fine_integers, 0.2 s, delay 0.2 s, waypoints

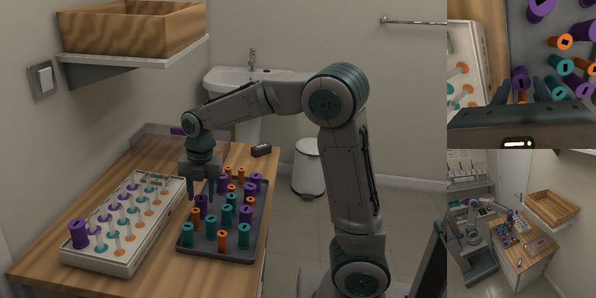R 455 -155 891, -1 0 -100, -100 -6 1, 46. Base. Camera 234 599 1450, 18 -87 -46, -98 -21 1
45460,-15455,89064,22825,-21526,-81,4580,0,0,0

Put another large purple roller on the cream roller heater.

45509,-15385,87533,22887,-21575,-17,4680,-1,0,-2
